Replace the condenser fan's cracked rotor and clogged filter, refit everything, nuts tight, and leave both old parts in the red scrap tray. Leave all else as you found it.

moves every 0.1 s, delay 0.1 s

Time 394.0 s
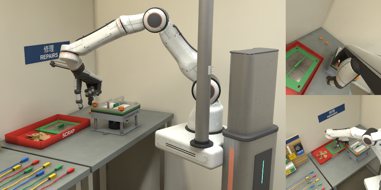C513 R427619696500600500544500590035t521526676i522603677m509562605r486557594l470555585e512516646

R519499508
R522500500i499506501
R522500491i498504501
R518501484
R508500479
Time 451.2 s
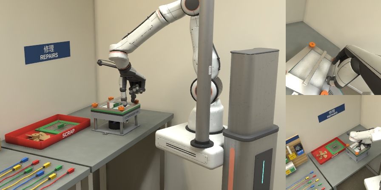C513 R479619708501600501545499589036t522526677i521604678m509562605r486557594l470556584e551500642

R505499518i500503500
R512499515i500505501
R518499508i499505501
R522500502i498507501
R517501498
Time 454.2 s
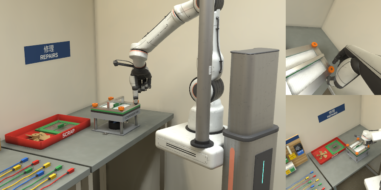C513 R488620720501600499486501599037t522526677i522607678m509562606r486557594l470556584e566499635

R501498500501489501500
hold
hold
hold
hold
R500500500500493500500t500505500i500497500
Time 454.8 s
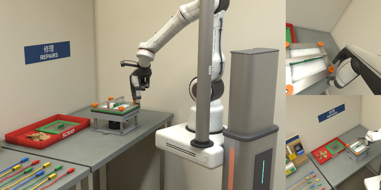C513 R488620720500600500477500597037t522526677i522607678m509562606r486557594l470556584e568499634

R501500500500487500500i500496500
R502500500500486500500t500505500
R501500500500485500500t499504500i499496500
R501501500500485500500t499504500i499496500
R501500500500486501500t500504500
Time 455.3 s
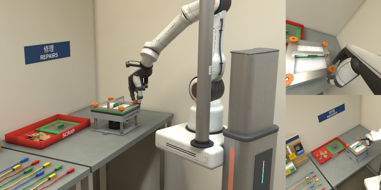C513 R488620719501600500454501589029t521532677i522603678m509562606r486557594l470556584e569499632

R501500500500487501500t500504500i500496500
R501499501500488501500t500504500i500496500
R501500501500489500500t500504500i500496500
R501499500500490500500t500504500i500496500
R500500499500489500500t500504500i500496500
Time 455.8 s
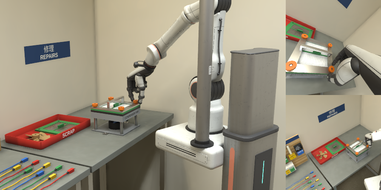C513 R488620720500600500435500576021t521538677i522598678m509562606r486557594l470556584e569499631

R500500499500489501500t500504500i500495500
R501500500500489501500t500504500i500495500
R501499500500489500500t500504500i500495500
R500500500500486500500t500504500i500495500
R500500500500483500500t500504500i499500500
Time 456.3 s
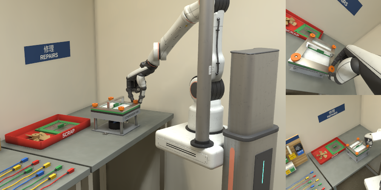C513 R488620720500600500422500563013t521543677i522593678m509562606r486557594l470556584e568499633

R500500500500481500500t501510497i501489497m500500498r500500499l500500499
R501500500499482500500t502522492i503477492m500499495r500500496l500500497
R501500500499479501500t503533487i506466487l501500496
R501500500500471500500m500500495r500500496l501501496
R501500500500466500500m500500495r500500496l501501496
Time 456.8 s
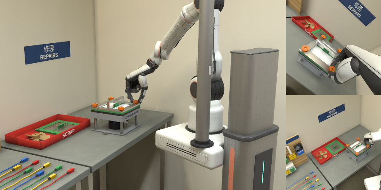C513 R488621720500600500404500526007t522547676i523590678m509561601r486557590l470556581e562499642

R501500499499476500500r500500496
R501500499499491500500m500500496r500501496l500501497
Rm500500496r500501496l500501497
hold
Rm500500496r499501496l500501497
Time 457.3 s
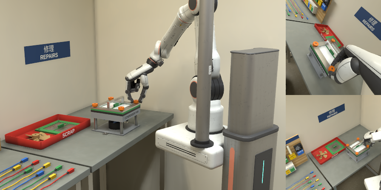C513 R488621720499600500400499498007t522547676i524589678m509562595r486557585l470557576e559499648

hold
Rt504531488m500501497r499502497l500501498
hold
Rm500502498r500502499l500501499
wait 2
R500500499500501500500r500502499
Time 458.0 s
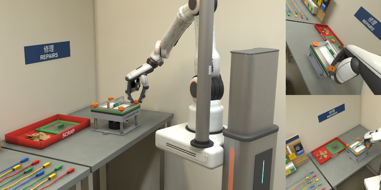C513 R488621720499600500400499498008t522547676i524589678m509564589r486560580l469560572e559499648

R500500499500510500500
R500500498500520500500
R500500498500525500500
R500500499500525500500
R500499499501525500500t506532488
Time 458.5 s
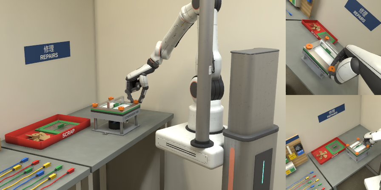C513 R488621720499600499404500527009t521547676i525589678m509564589r486561579l469560572e562499642

R500500499501524499500
R500500499501519499500
R500500499501514500500
R500500499500512500500
R500500499500511500500
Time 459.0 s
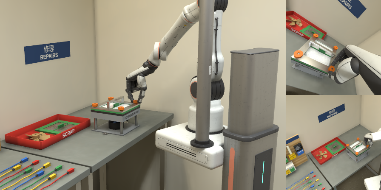C513 R488621720500600499420500560009t522547676i524589678m509564589r486561579l469560572e567499633

R500500499501511500500
R500499499501511500500
R500500500500511500500
R500500500500511500500
R500499499501511500500
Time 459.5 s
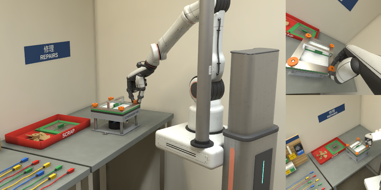C513 R488621720500600499433500574009t523547676i524589678m509564589r486561579l469560572e568499632

R500499499501511500500
R500500499500511500500
R500499500500511500500
R500499500500511500500
R500499500500511500500
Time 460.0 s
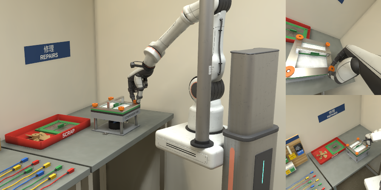C513 R488621720500600499449500586009t523547676i525589678m509564589r486561579l469560572e569499632

R500499500500511500500
R499499500500511500500
R500499500500512500500
R500499500500515500500
R500499500500521500500
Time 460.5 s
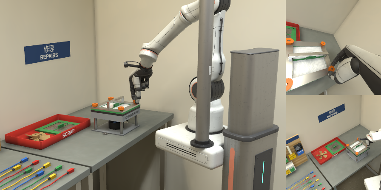C513 R488621720499600500470500595009t524546676i525589678m509564589r486561579l469560572e569499633

R499499500500525500500
R499499500500526499500
R500499500500526499500
R500499500500527500500t505533488
R500499500499526500500
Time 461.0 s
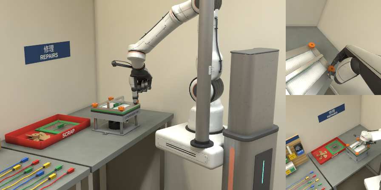C513 R488621720499600501522499598009t524546676i525589678m509564589r486561579l469560572e560499640

R500499500499526500500
R500499500499526499500
R500499500499526499500
R500499500499526500500
R500499500499526500500
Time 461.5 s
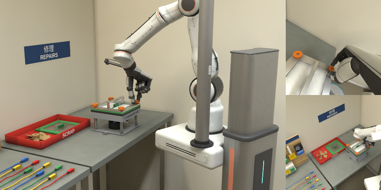C513 R488621719500600501566499575009t524546676i525589678m509564589r486561579l469560572e547501647

R501499500499519500500
R501499500499508500500
hold
hold
R501498500t503523492i501478492
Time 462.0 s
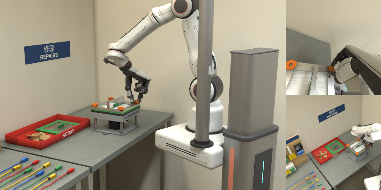C513 R488621719500600500577500563009t524546676i525589678m509564589r486561579l469560572e542502650

Rt501507498i500493498
Rt500499500i501500500
Rt500499500i501501500
R501498500t500499500i501502500
R501498500t500498500i500502500
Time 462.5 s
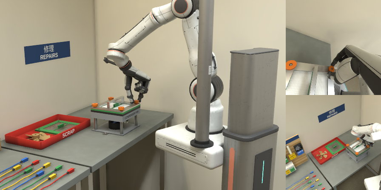C513 R488620720500600500577500563013t524544677i524591678m509564589r486561579l469560572e542502650

R501498500t500492500i500506500m500499503r500499502l500499502
R501496500t498485500i498512500m500499508r500498506l501497504
R502488499t498483500i498517500m500499508r500495507l501497508
R502479498t499483500i498519500m500500509r500498508l501499504
R503472497500497500500t499483500i498518500m500500508l500500502
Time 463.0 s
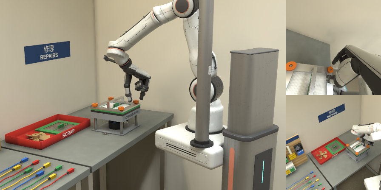C513 R488615719500600500577500563039t522525677i523610678m509563598r486557587l469557579e545502648

R505470494500494500500t500482500i499518500m500499507r500501505l500500502
R509470490500490500500t499486500i499513500r500500503
R511472486500486500500i500506500r500500503
R513477484500484500500m500500501r500499502l501500502
R515479482500484500500t500499500r500499502l501500502
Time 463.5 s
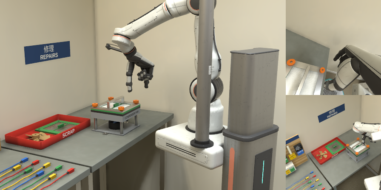C513 R492600714500600500562500578067t521506677i521627678m509562605r486558592l469557581e561499638

R516479480500484500500l501500502
R516481480500485499500l500499502
R514484482500487499500
R511487486500489500500
R506492493499494500500
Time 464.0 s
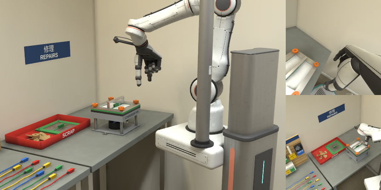C513 R500591704500600501539499592067t521506677i521627678m509562605r486557594l469555584e583501628

Rl501500501
hold
R500500500
R501499500500500500500
hold
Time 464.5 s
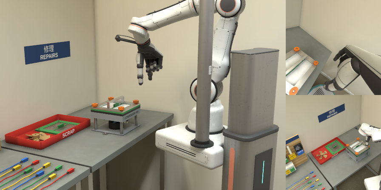C513 R500590703500600500538500592067t521506677i521627678m509562605r486557594l470555585e584501628

hold
R500500500
hold
hold
hold
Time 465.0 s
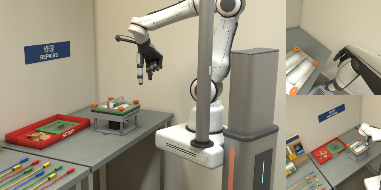C513 R500590703500600500538500593067t521506677i521627678m509562605r486557594l470555585e584501628

hold
hold
hold
hold
hold
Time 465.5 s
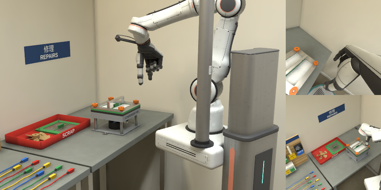C513 R500590703500600500538500593067t521506677i521627678m509562605r486557594l470555585e584501628

done
